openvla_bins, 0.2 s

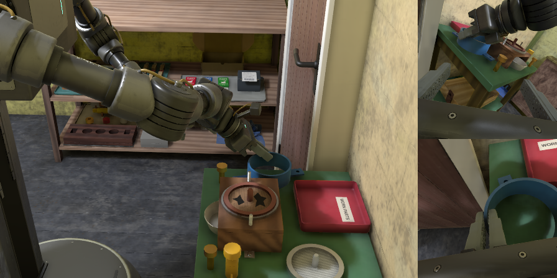R 152 41 1350, 72 55 43, 11 52 -85, 7. L -31 -19 1427, 63 48 -60, -74 15 -66, 110. Camera 793, 0 -85 -52

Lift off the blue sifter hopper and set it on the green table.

128 130 129 128 128 128 0 128 128 128 128 128 128 255
